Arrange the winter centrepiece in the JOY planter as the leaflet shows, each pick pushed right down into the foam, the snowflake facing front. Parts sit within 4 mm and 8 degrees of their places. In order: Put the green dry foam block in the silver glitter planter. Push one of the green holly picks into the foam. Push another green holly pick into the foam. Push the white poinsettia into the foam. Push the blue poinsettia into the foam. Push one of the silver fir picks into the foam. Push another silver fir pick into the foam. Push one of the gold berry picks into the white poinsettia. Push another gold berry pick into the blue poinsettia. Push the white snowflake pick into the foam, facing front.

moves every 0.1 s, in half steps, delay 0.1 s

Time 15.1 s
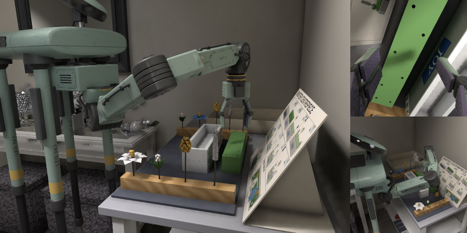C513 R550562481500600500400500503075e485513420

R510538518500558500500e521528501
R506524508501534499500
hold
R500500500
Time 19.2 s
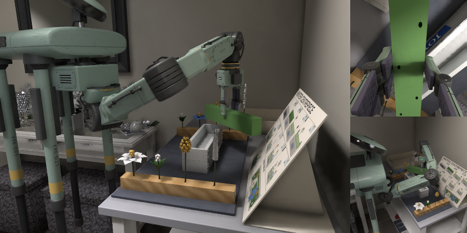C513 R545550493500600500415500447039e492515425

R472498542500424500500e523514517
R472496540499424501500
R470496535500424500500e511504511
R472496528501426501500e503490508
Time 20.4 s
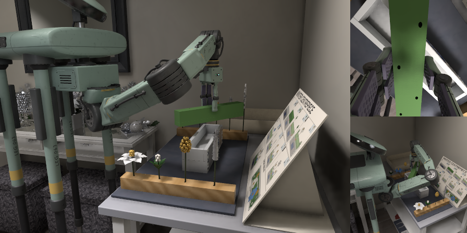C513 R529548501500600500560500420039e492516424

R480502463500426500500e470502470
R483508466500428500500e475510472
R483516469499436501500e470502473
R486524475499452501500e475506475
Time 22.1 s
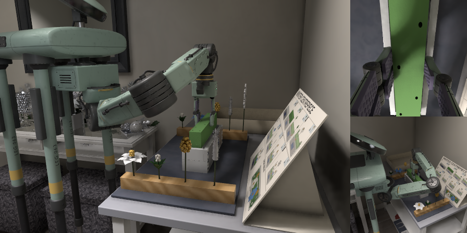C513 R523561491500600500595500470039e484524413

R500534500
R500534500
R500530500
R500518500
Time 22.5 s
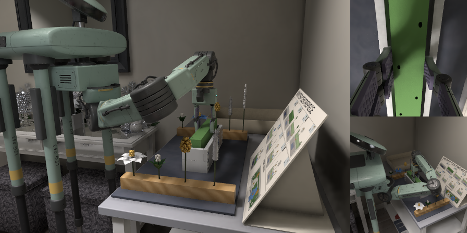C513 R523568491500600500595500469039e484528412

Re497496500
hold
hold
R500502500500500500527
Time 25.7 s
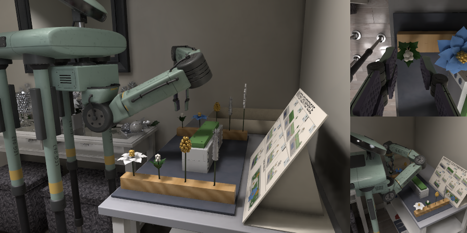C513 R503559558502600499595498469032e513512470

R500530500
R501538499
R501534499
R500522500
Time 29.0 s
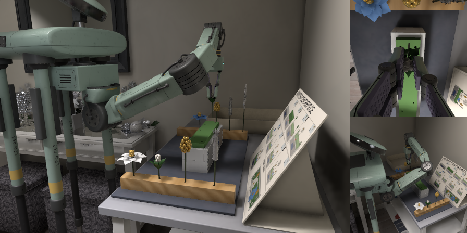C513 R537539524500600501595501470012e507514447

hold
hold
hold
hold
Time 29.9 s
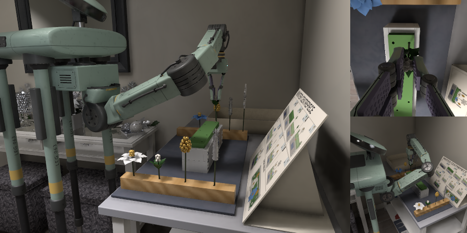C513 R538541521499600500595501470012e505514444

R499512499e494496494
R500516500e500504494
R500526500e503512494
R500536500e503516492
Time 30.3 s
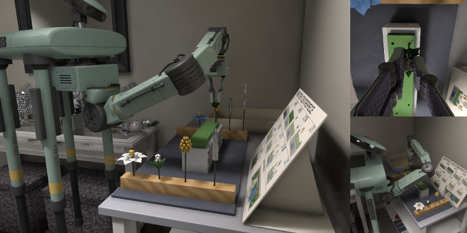C513 R538545521499600501595501470012e505514443

R500540500
R500536500
R500532500
R500526500
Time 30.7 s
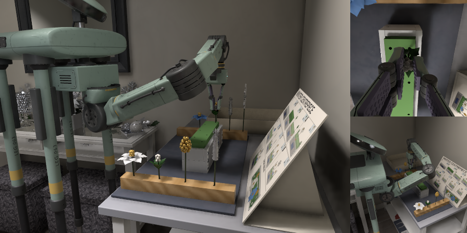C513 R538552521499600501595501470012e505518441

R500516500
R500514500
R500504500
R500494500
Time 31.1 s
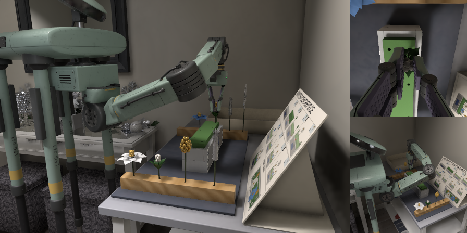C513 R538553521499600501595501470012e505518441

R500492500
hold
hold
hold
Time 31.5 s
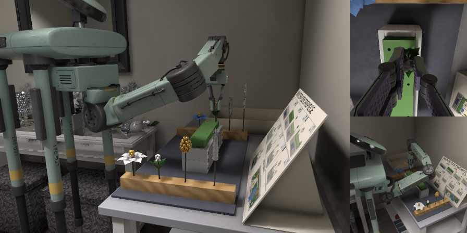C513 R538552521499600501595501470012e505518441

R500504500
R500508500500500500520
R500508500
hold
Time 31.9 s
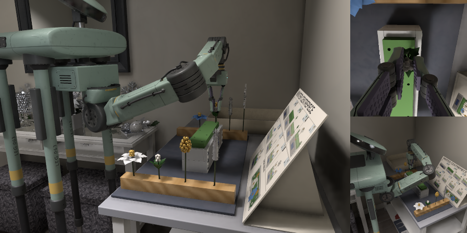C513 R538553521499600501595501470017e506519441

hold
hold
hold
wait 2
R500480500e496484504
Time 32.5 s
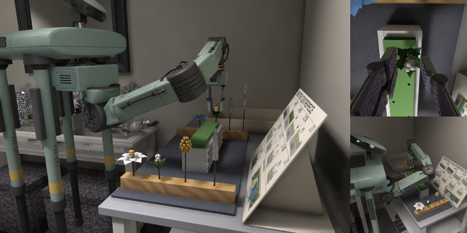C513 R538553521499600501595501470032e506518441

R496460493e492474503
R480456463e477482475
R462472428e460496441
R450492405e448510419
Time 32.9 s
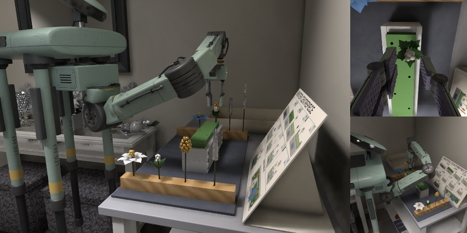C513 R535546516499600501595501470032e501515435

R446506398e428504408
R446514398e414496411
R443514398499500501500e412508415
R443514398e404510421
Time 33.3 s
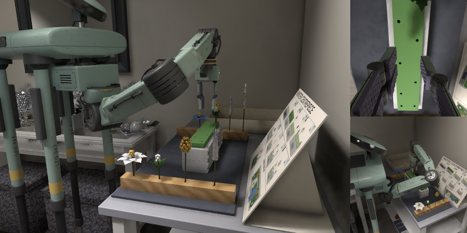C513 R524547496500600501595500469032e484517417

R445516397499500501500e392506427
R445514394e377498434
R443514395e371502442
R443514395e361496455
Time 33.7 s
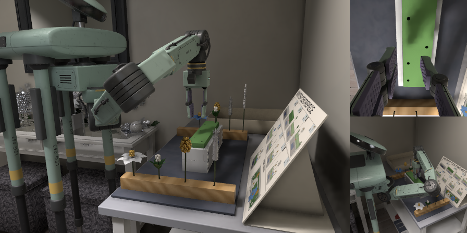C513 R512550474500600501595500470032e460518403

R442516397497500500500e367510463
R443516395e364510475
R443516395e360506487
R445514397e363502502
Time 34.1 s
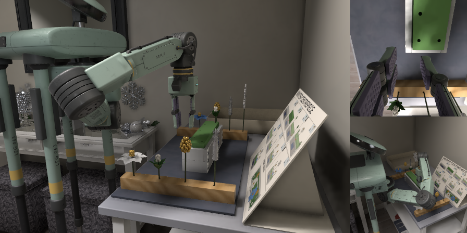C513 R499554450501600500595500469032e431519397

R446514398500500500500e368502513
R446514398e374498524
R448514402e391500527
R459516425e426510520
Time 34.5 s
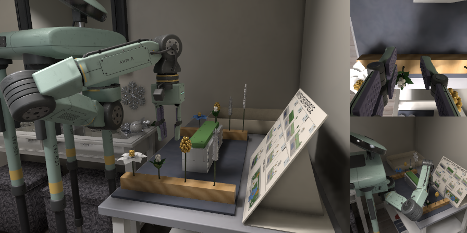C513 R489556432501600501595499470032e405520401

R473516451e453504516
R486512475e475498511
R496504490497500500500
hold
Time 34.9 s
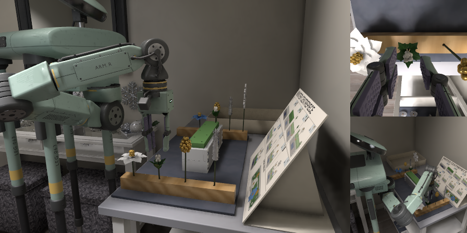C513 R484559423501600500595499470032e398521403

hold
R501514501
R499528501
R499538501
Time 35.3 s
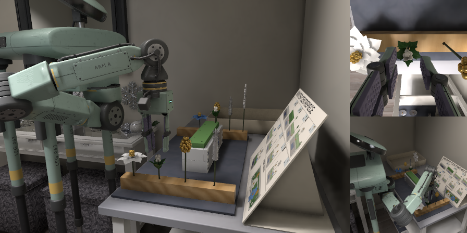C513 R484561423501600500595499470032e398523403

R500534500
R501522501
hold
hold
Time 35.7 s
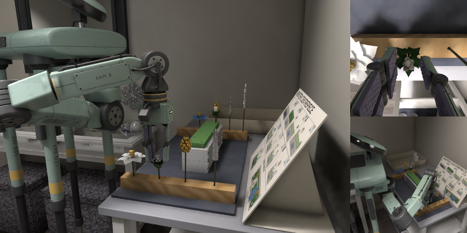C513 R484566423501600500595499470032e398525402

R499500499500500500474
hold
hold
hold
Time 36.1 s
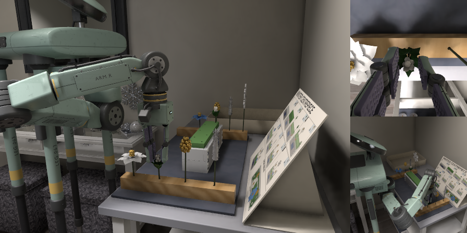C513 R484566423501600500595499470018e398525402

hold
hold
hold
hold
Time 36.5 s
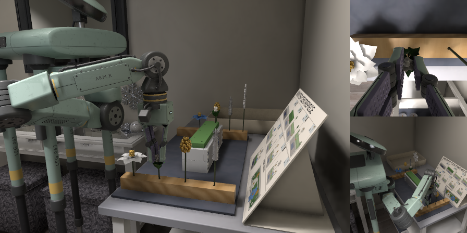C513 R484566423501600500595499470012e398525402

hold
hold
R500478500e501484504
R501454501e501472507
R507434507e513462507
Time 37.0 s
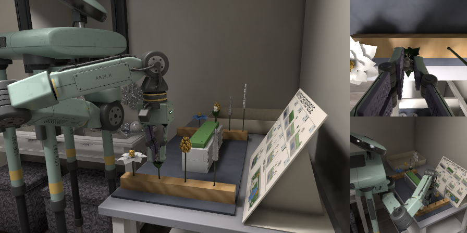C513 R484563423501600500595499470012e398522403

R517426517e525456506
R538432541e551444503
R558444564e576442500
R571456579e603462490
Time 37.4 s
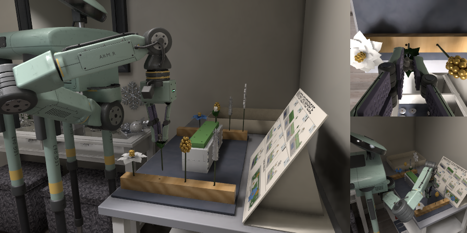C513 R489549429501600499595499470012e408512404

R574460582e610468494
R575462583e610462506
R575464581e615472510
R574468579e622492508
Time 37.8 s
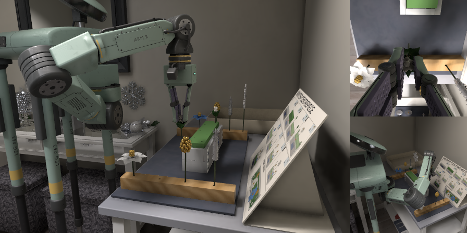C513 R505541445500600499595500470012e432504404

R569476575503500500500e617500513
R551496557e581500513
R530516535
R513518516
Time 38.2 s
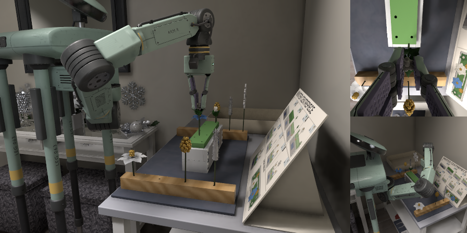C513 R517538459499600500595501470012e450504406

hold
hold
hold
R497506492
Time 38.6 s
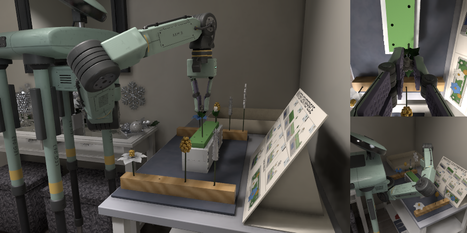C513 R518539460500600500595500470012e450505406

R496512487
R496514487501500499500
R499512493
R501512499
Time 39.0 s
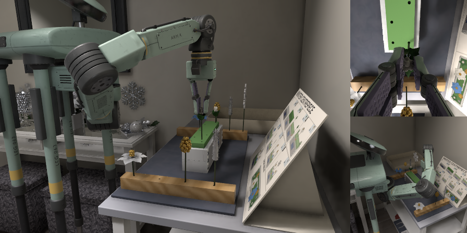C513 R517541458501600501595500470012e449507405

R501516501
R500526500
R500534500e497510494
R500538500e496512493
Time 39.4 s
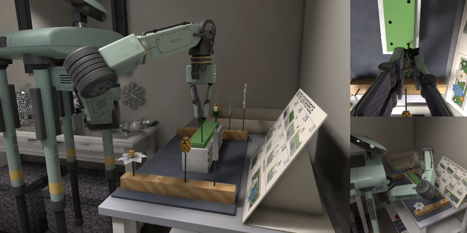C513 R517546458501600501595500470012e449509403

R500538500e499514493
R500534500e499514493
R500526500
hold
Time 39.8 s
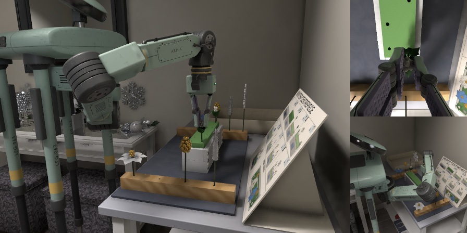C513 R518553458501600501595500470012e448511402

hold
R500502500
R500494500
R500492500
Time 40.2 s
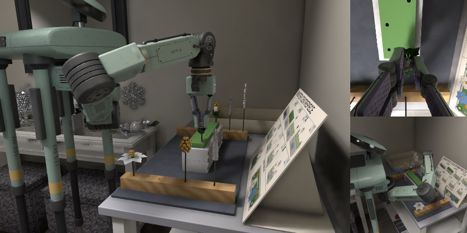C513 R518553458501600501595499470012e448511402

hold
hold
R500498500
hold
hold
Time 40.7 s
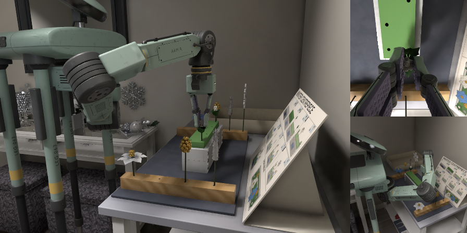C513 R517551458501600501595500470012e448511403

R500504500
R500508500500500500520
R500508500
hold
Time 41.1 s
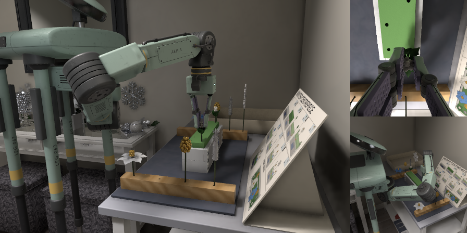C513 R518553458501600501595500470016e448511402

hold
hold
hold
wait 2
R499480499
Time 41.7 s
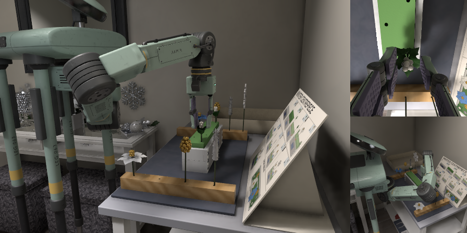C513 R517553458501600501595500470032e449511402

R493460496500500500503e493482507
R466460480e462488499
R435478463e429508486
R412500449e407530477
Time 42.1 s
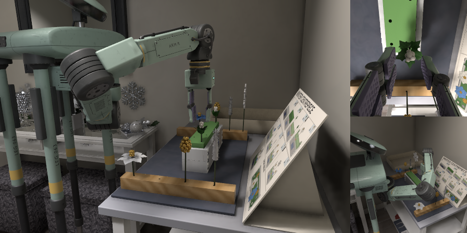C513 R513546456501600501595499470035e441510402

R404514446
R402522445500500503500e393548483
R402524445e376528503
R402524445e359510523
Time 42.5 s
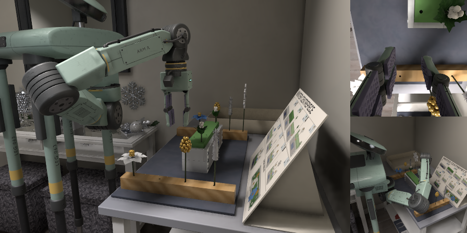C513 R494549445501600501595499470035e418519399

R401522444499500501500e346498544
R404522446e354504555
R411524451e373506562
R431524462e407512551
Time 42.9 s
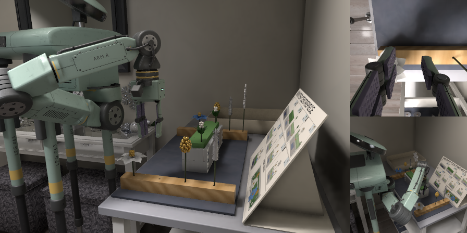C513 R473554434501600500595499470035e388520409

R452520472e439504541
R477512486e472498523
R493504496e492496508
hold
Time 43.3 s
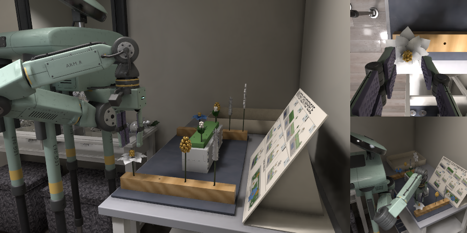C513 R465557429501600501595500470035e379521415

hold
R500514500
R500528500
R500534500
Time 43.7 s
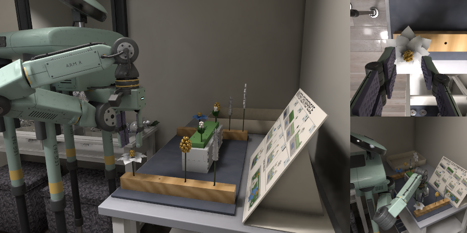C513 R465559429500600500595500470035e379523414

R500532500
R500520500
hold
hold
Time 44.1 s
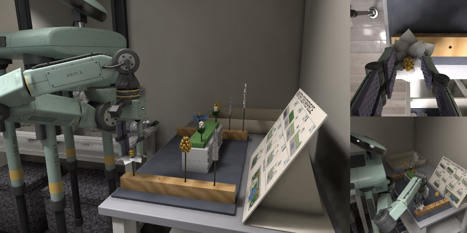C513 R465564429500600500595500470035e378525414

R500502500500500500472
hold
hold
hold
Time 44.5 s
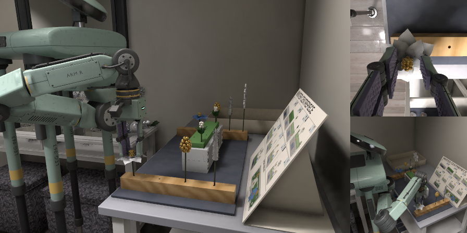C513 R465564429501600500595499470024e378525414

hold
hold
hold
hold
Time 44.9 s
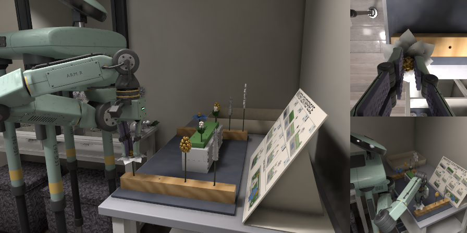C513 R465564429501600500595499470013e378525414

hold
hold
R500478500e503482506
R500456500e507472507
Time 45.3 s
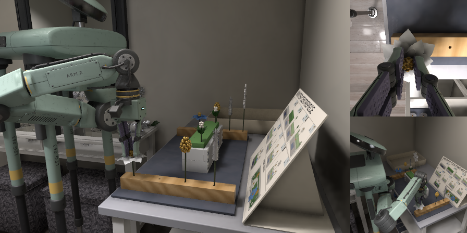C513 R465563429500600500595500470013e378524414

R501434501e511466506
R508426506504500499500e518462504
R533426524507500499500e538450496
R558438547510500496500e561448484
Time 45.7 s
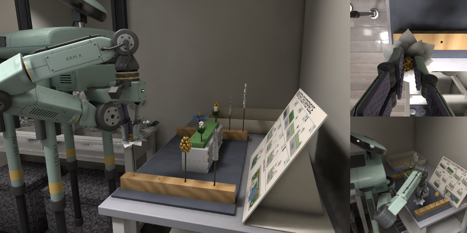C513 R467548431501600502595499470013e382516415

R579456562510500496500e592464462
R588470568510500496500e610484449
R588480571510500496500e619496449
R588482571511500494500e622502457
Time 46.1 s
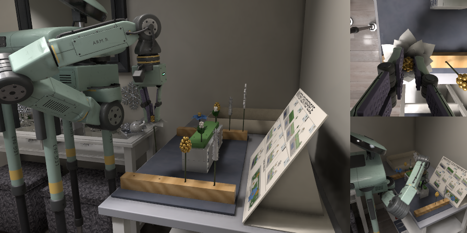C513 R487541446504599510595499470013e404510406

R589480572510500493500e619496472
R591480571510500493500e624500480
R588482568508500494500e617496493
R588482571510500496500e622502497
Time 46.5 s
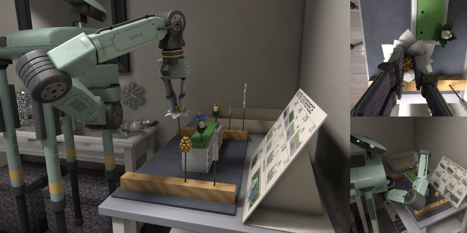C513 R503537458507599515595498470013e429509402

R586486569510502496500e613502506
R581492564508500494500e610518506
R558510544506500494500e576524503
R535524527504500496500
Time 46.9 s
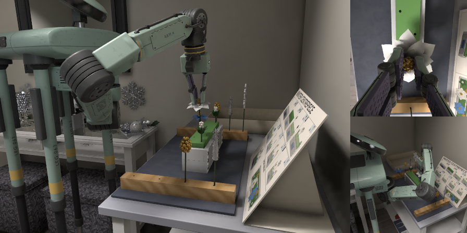C513 R519535471509597521595498470013e451511403

R514520511
hold
R500500500
hold
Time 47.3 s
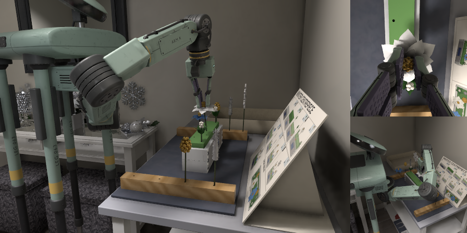C513 R520538472510597521595497469013e453513403

R501500501499500501500
R507500513490500507500
R513498524479500513500e558462538
R517498528470500516500e578462549
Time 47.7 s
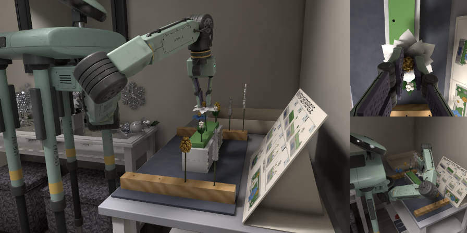C513 R522538475505599515595499469013e458509406

R516500524472500514500e568464551
R508508511482500510500
R501512501
R499512496
